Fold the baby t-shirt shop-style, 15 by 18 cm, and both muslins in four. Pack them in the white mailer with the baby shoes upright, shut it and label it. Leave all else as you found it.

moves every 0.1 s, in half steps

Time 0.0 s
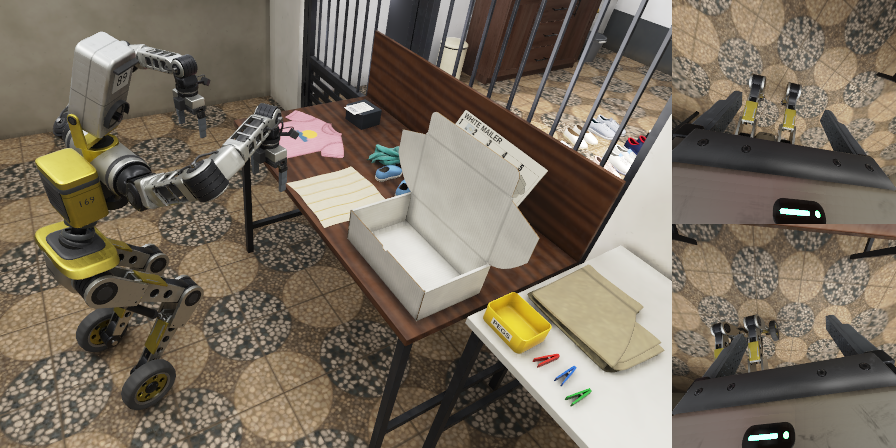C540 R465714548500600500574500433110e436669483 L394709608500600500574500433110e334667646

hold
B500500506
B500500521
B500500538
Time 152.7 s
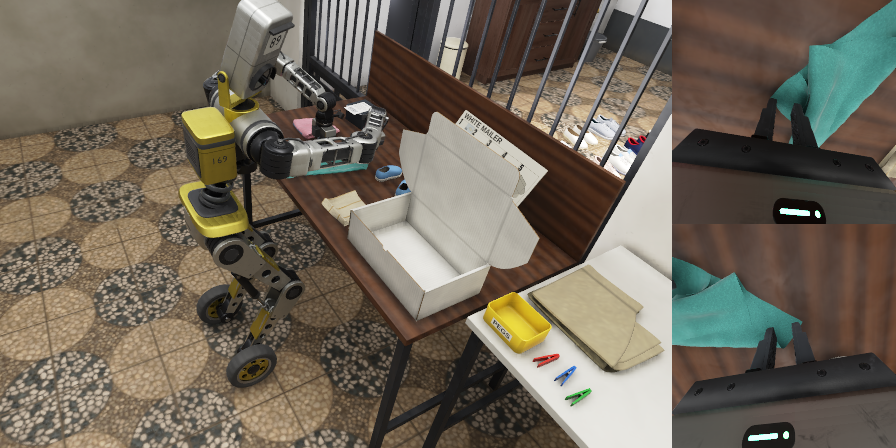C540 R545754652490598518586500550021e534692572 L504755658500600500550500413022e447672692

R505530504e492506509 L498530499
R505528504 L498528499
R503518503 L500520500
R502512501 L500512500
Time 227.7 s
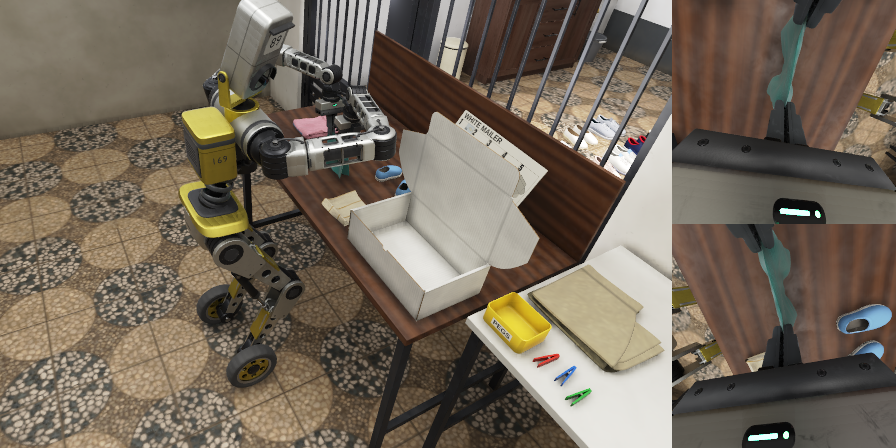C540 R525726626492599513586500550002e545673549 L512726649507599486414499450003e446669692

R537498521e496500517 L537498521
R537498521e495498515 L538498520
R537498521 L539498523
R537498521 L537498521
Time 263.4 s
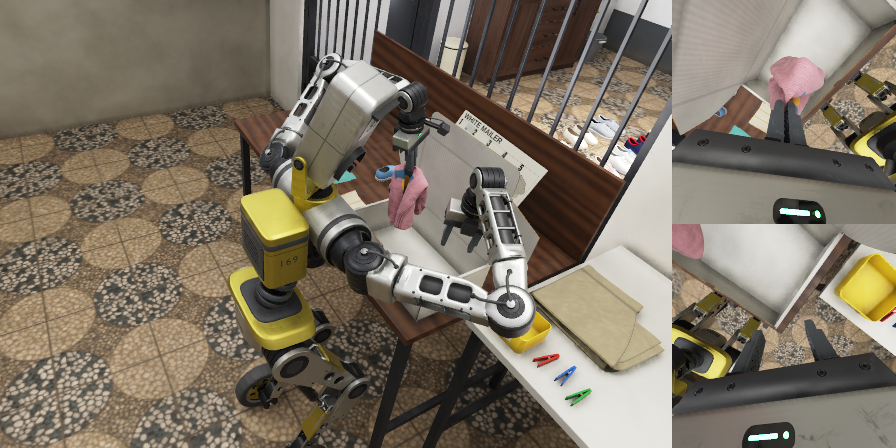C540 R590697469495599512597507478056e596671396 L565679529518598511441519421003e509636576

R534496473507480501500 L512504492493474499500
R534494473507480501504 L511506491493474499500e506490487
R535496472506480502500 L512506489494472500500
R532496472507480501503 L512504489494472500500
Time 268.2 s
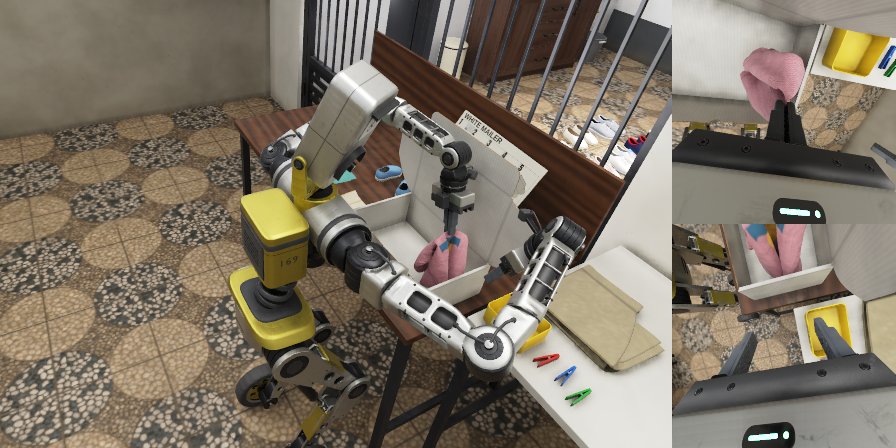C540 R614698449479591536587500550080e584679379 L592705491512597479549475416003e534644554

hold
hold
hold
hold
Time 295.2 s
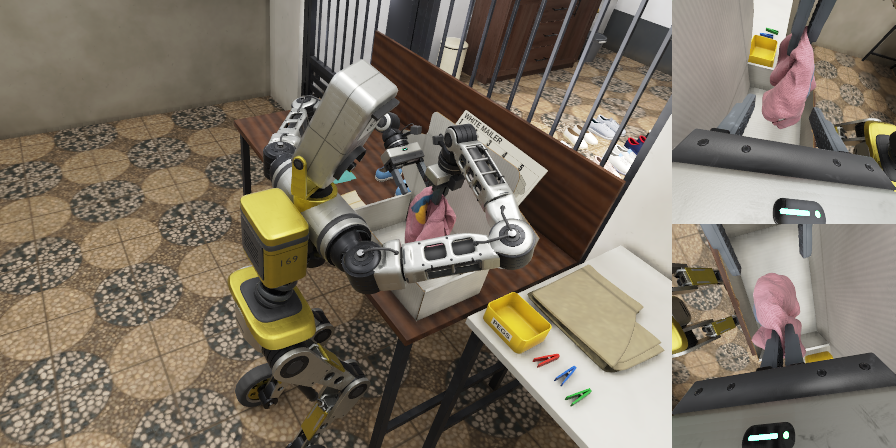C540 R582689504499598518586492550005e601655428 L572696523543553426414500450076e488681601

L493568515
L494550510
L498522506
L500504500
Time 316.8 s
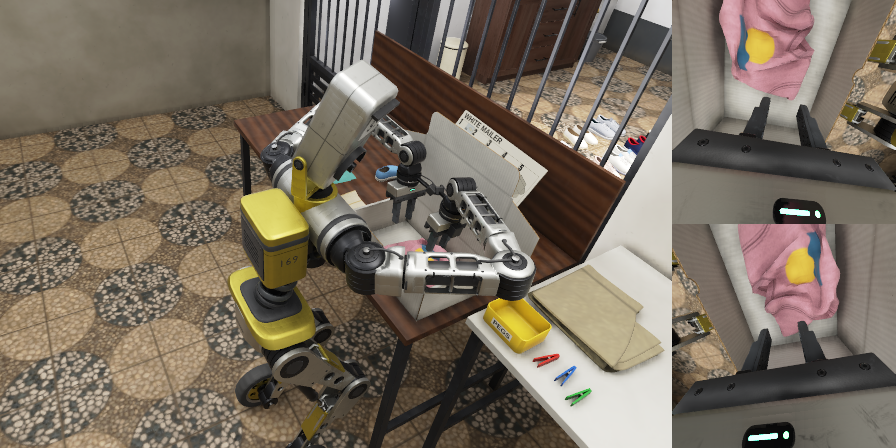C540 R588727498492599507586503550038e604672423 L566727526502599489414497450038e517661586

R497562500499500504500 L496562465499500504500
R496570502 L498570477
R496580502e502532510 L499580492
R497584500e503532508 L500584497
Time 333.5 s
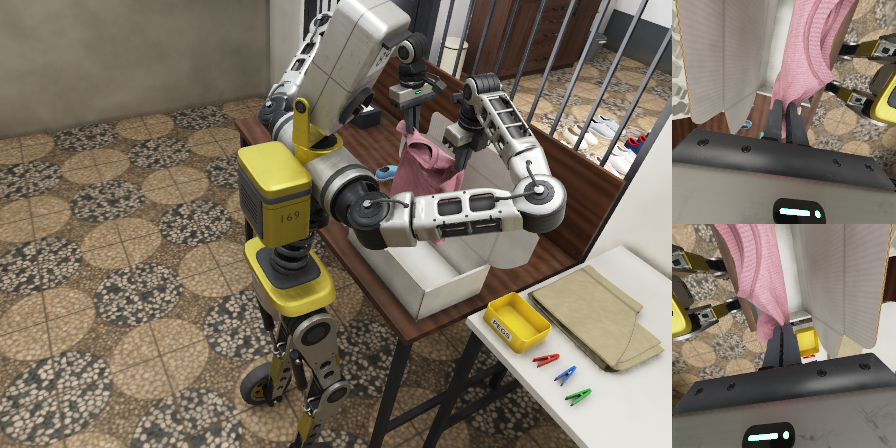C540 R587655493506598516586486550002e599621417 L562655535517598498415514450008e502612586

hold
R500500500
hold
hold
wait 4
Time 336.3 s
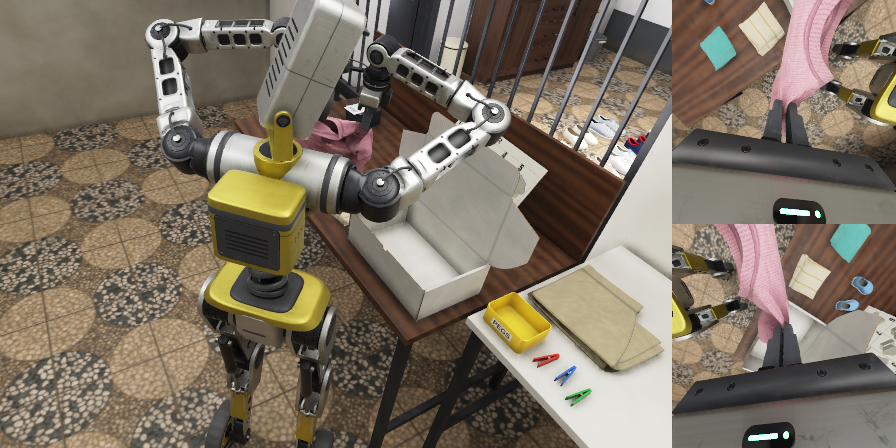C540 R531654535494599516527486595002e593621488 L484654548514598510473514405007e405611542

R500498500 B481499583
L498500499 B481499582
B482499582
B483498580
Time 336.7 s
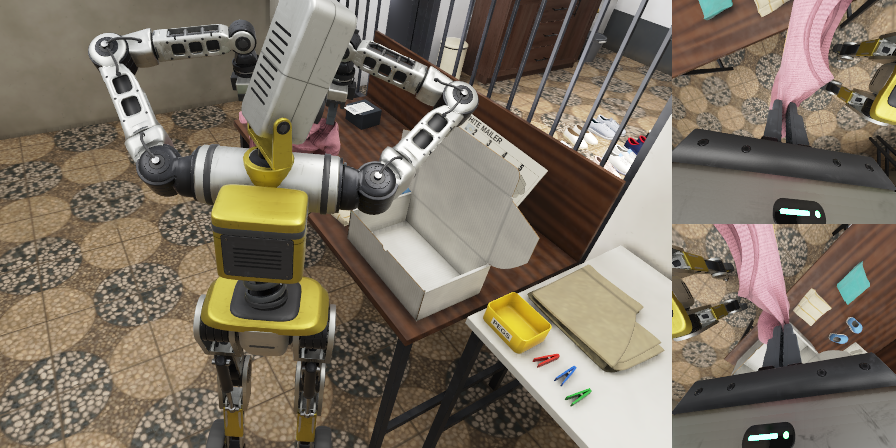C540 R507654537490599514502486599002e579621508 L459654538511598514498514401007e384611513

B483498577
B483499575
R501500498 B484499572
B485499567
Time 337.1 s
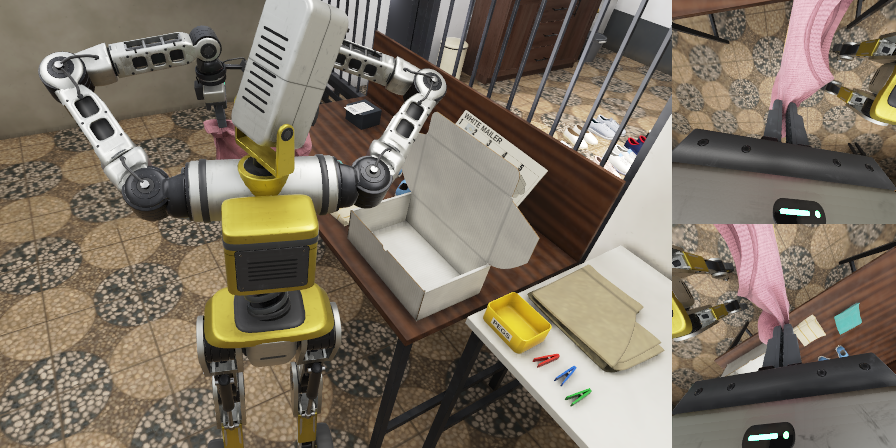C540 R486654535487598511479486597002e562621523 L439654524508598516521514403007e371611483

L502500501 B486499563
B487500559
B488500554
R500500500 B489500548
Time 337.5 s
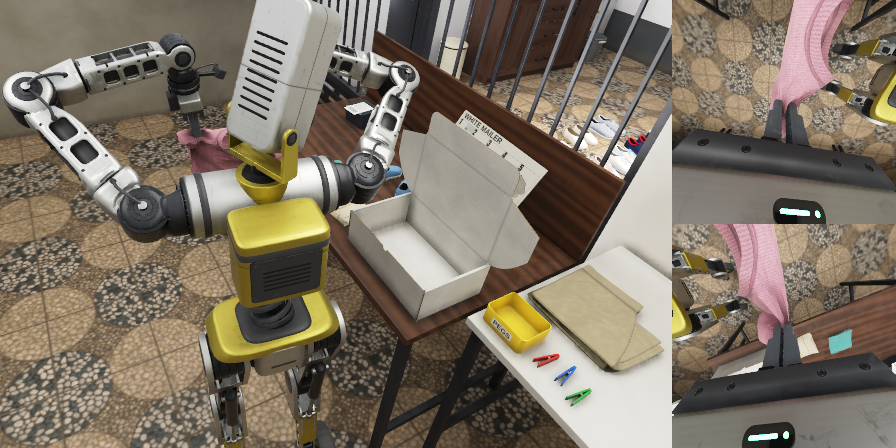C540 R470654529485598509462486591002e547621531 L426654510505598517538514409007e367611457

B491499542
L502500501 B492499537
B493500531
B495500524
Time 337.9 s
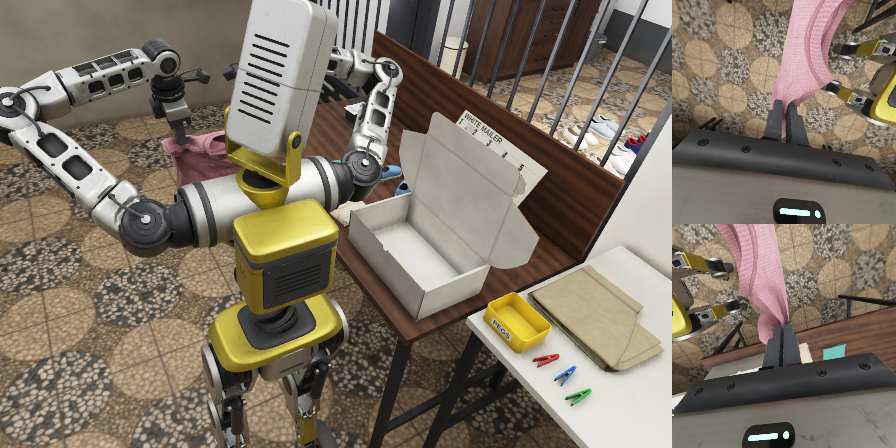C540 R460654524484598507451486586002e537621535 L418654499502598518549514414007e366611441

L500500500 B496500517
R503500503 B497500510
B499500504
B503500501
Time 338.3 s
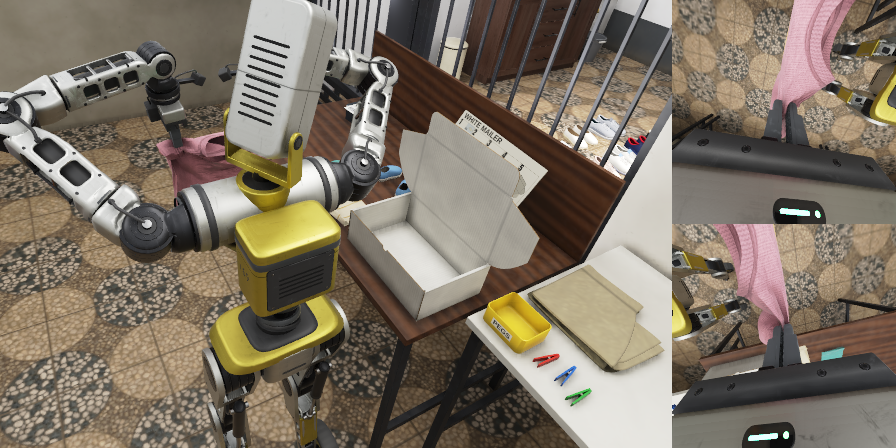C540 R458654522484598506449486585002e534621536 L417654497502598518552514415007e367611436

B508500500
L500500503 B514500500
B520500500
L499500502 B526500500
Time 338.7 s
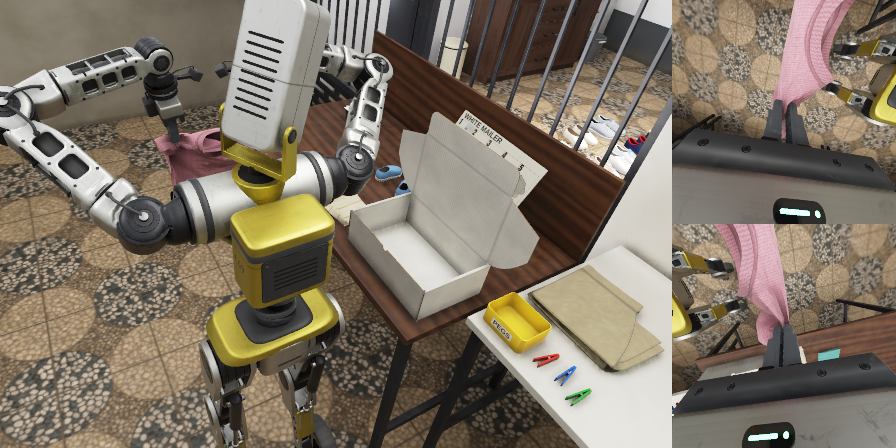C540 R455654528484598506449486585002e531621541 L414654503502598518552514415007e364611441

B532500500
B537500500
B541500499
B545500499
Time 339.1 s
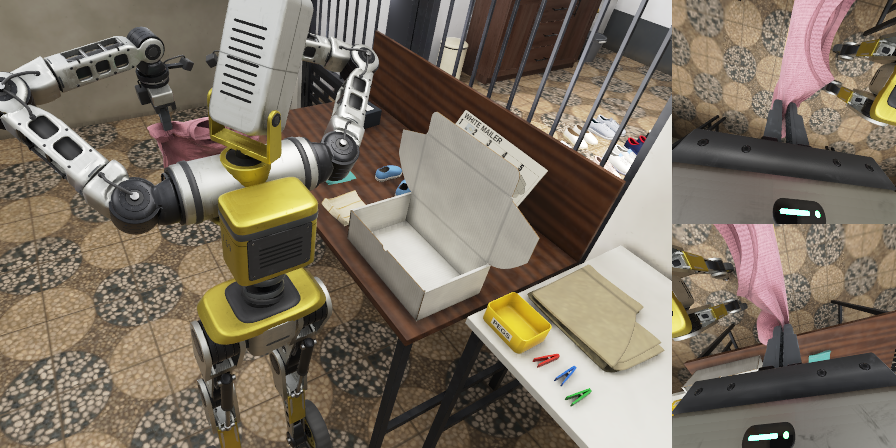C540 R446654543484598506449486585002e523621555 L405654518502598518551514415007e356611454

B550500500
B555500500
B559500500
B561500500
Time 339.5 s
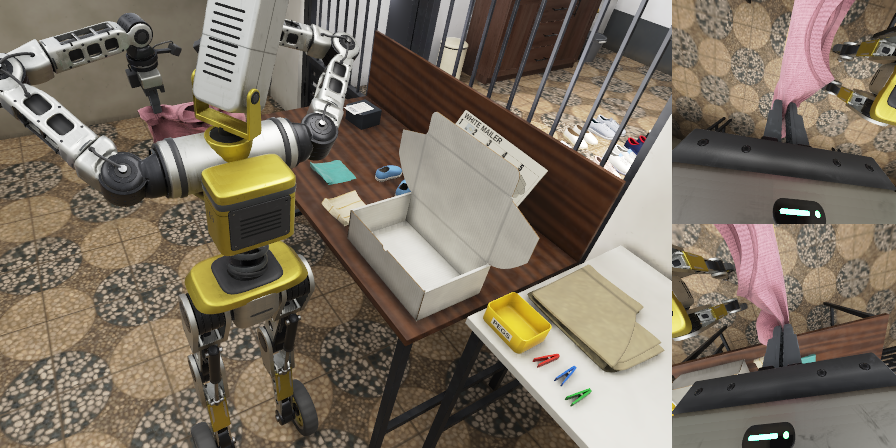C540 R435654561484598506449486585002e511621575 L394654536502598518551514415007e344611475

B564500499
B567500499
B569500500
B571500500
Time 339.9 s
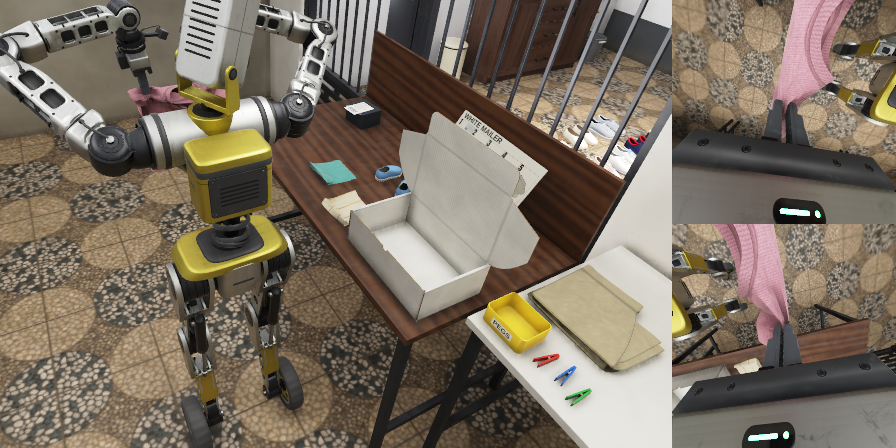C540 R420654586484598506449486585002e496621600 L379654561502598517551514415007e329611500

B572500499
B573500499
B573500500
B573500500
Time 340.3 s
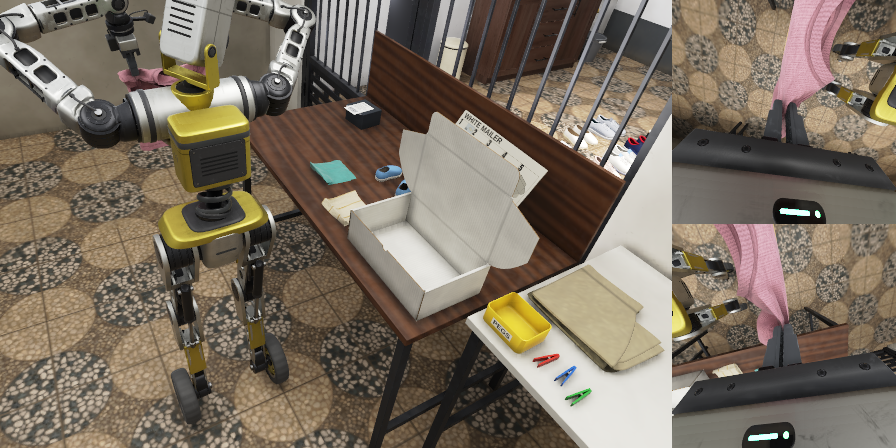C540 R402654617484598506449486585002e480621627 L360654592502598517551514415007e312611528

B572500500
B571500499
B569500499
B567500500
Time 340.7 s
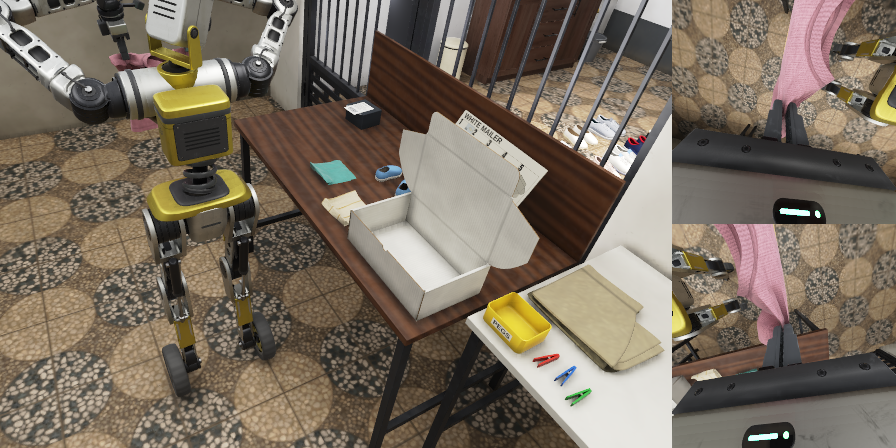C540 R386654644484598506449486585002e464621654 L345654619502598517551514415007e296611555

B565500500
B562500500
B559500499
B555500499
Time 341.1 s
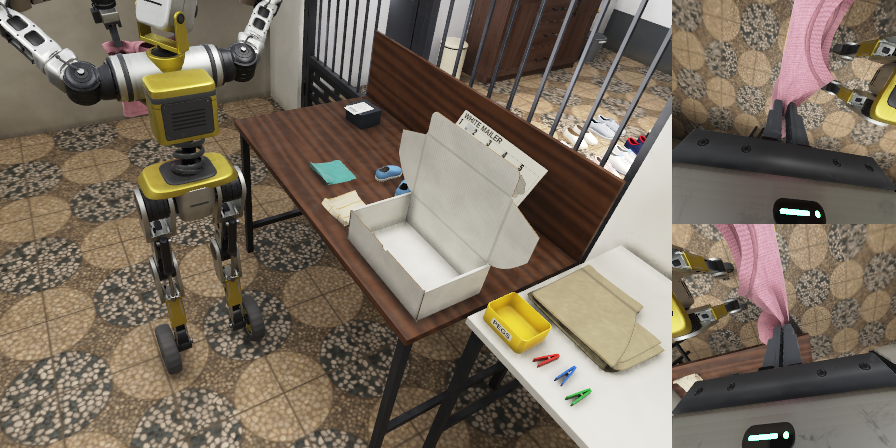C540 R373654667484598506449486585002e450621678 L331654642502598517551514415007e282611579

B551500500
B547500500
B542500500
B537500500
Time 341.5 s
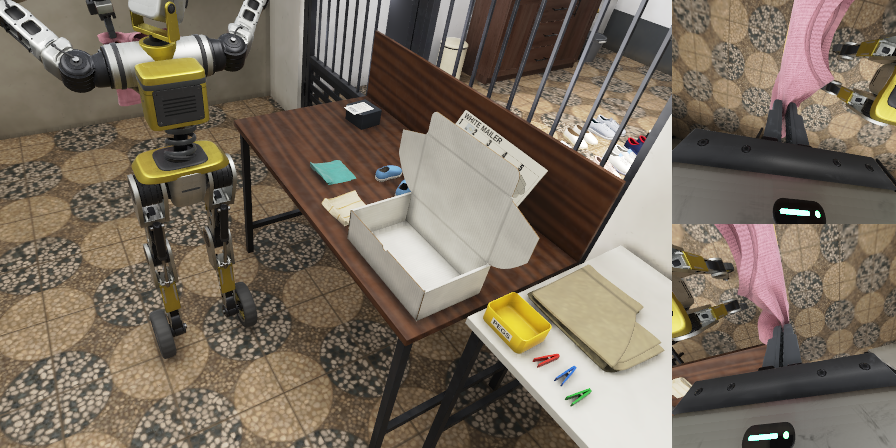C540 R362654685484598506449486585002e439621696 L321654660502598517551514415007e271611597

B532500500
B526500500
B520500500
B515500500
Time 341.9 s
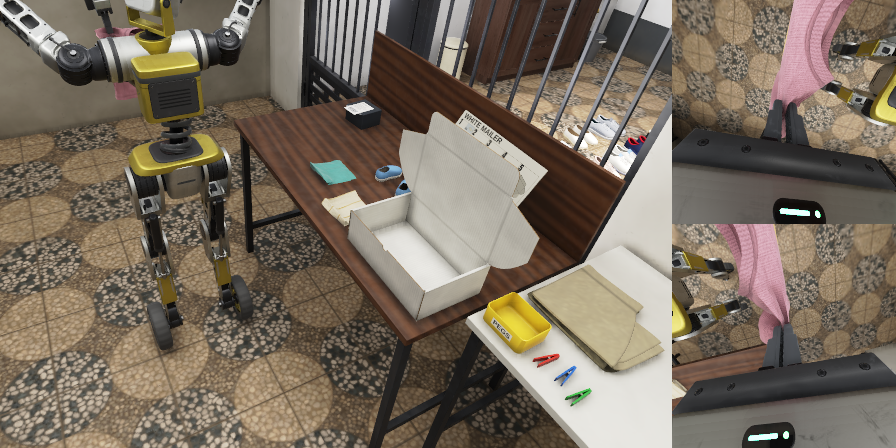C540 R357654694484598506449486585002e433621706 L315654669502598517551514415007e265611607

B509500499
B504500499
B501500497
B502500491
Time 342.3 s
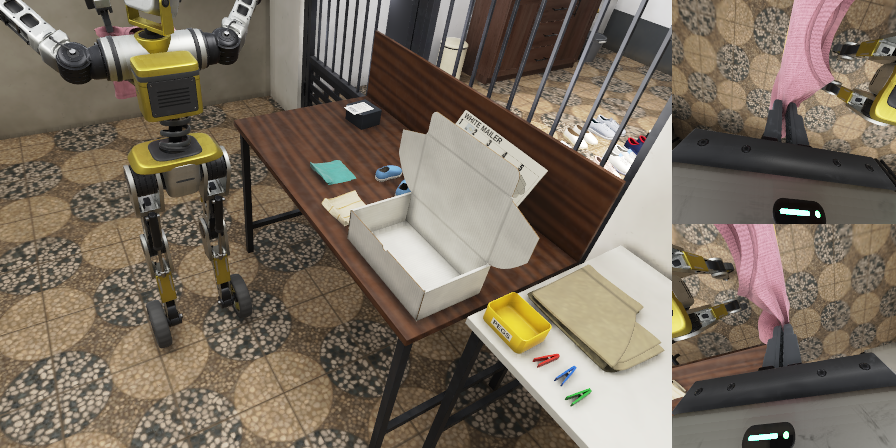C540 R356654695484598506450486585002e432621708 L315654671502598517551514415007e264611610

B504500484
B505500477
B506500471
R503500500 B508499464
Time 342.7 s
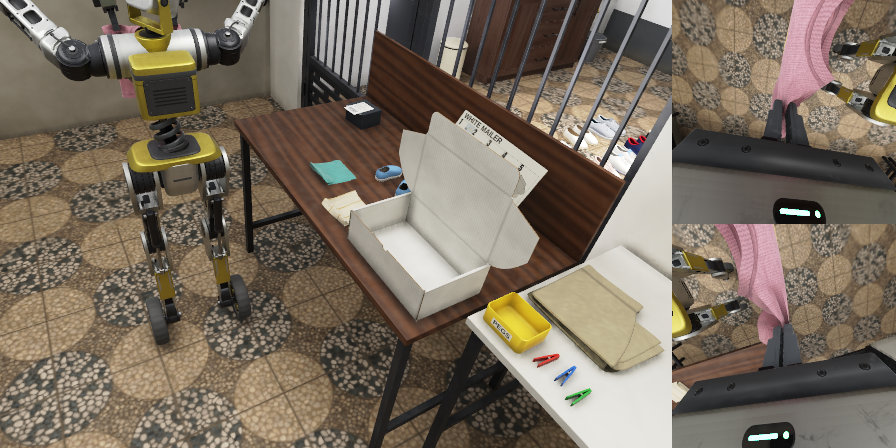C540 R363654699484598508456486589002e438621706 L319654677503598517544514411007e264611619

L502500501 B510499458
B511500453
B511500448
B512499442
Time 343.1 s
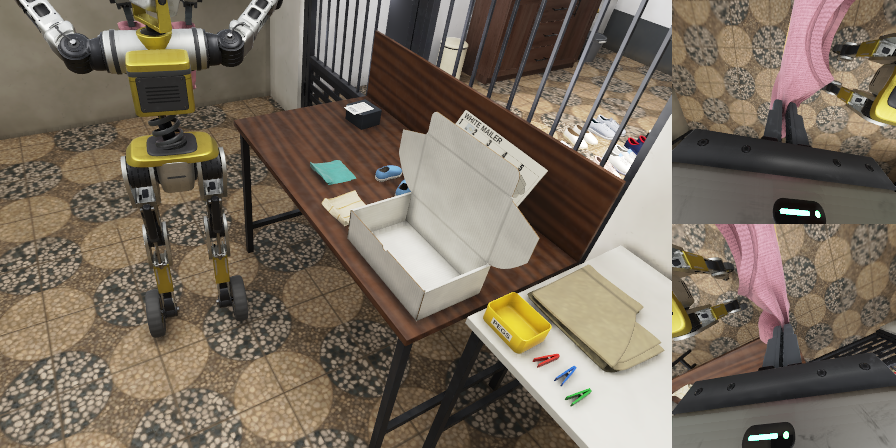C540 R376654704486598510470486594002e451621700 L329654690506598517530514406007e266611639

B514499437
B515499433
B515499430
R501500498 B516499426
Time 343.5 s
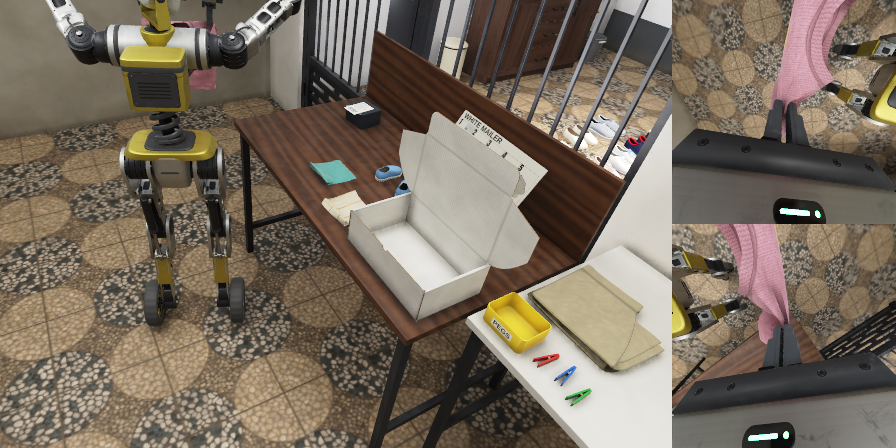C540 R395654708488598513490486599002e467621689 L346654704509598515510514401007e273611667

R501500498500502500500 B517499423
L503500500 B517499421
L502500501500502500500 B517499419
B518498417
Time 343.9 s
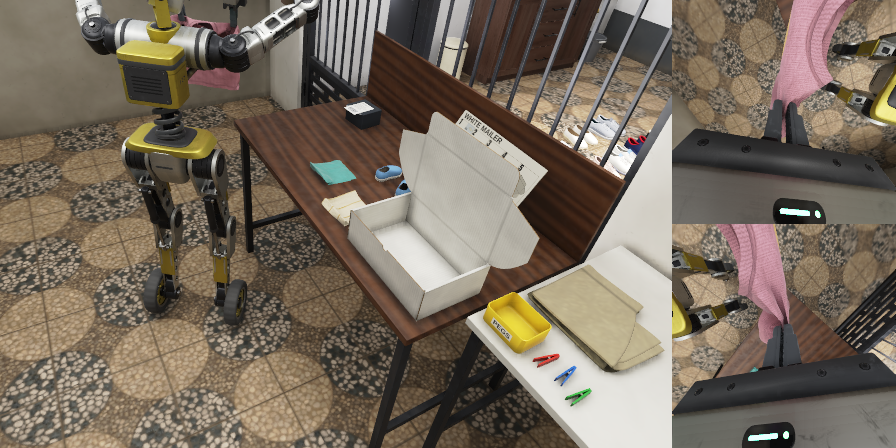C540 R417654708492598515516486598002e483621672 L370654715513598512484514402007e289611697

B518498416
R503500500 B518499416
B518499417
B518499418
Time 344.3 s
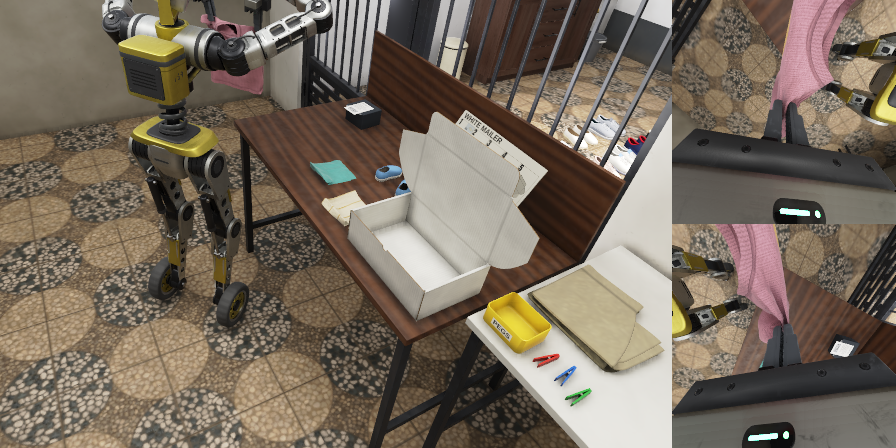C540 R440654702496598517540486591002e494621650 L396654721515598508460514409007e314611724

B518498419
B517498421
B516499423
B516499426
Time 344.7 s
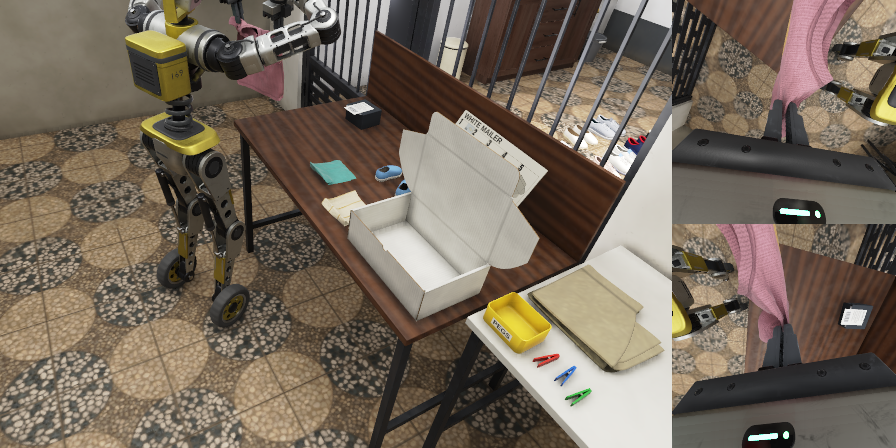C540 R460654690500598517560486578002e500621627 L421654720517598504440514422007e342611743

B515499429
L500500500 B515499434
R500500500 B514500438
B512500442
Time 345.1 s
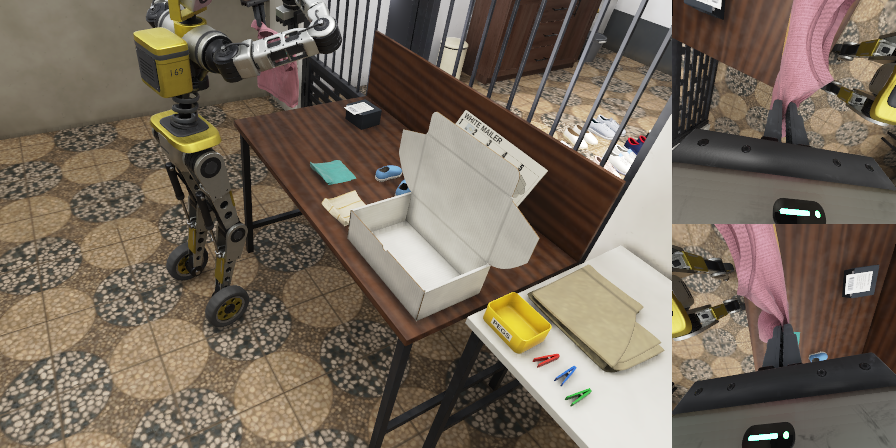C540 R473654678503598517575486565002e500621608 L442654715517598501425514435007e370611753

B511499447
B510499453
R500500500 L500500500 B509500459
B508500465
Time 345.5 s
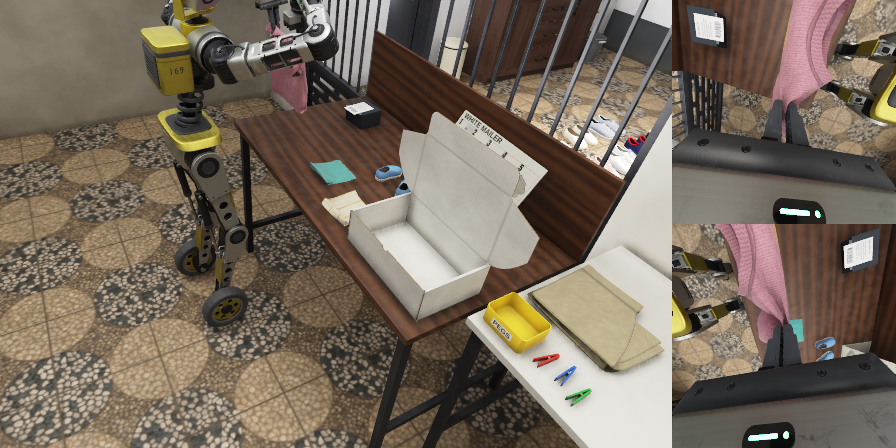C540 R481654669505598517582486555002e498621594 L454654709517598499418514445007e390611757

R499498502498500499500 B506500471
R500500500 B505500477
B504500484
R499500502 L497500503500498500500 B502500491
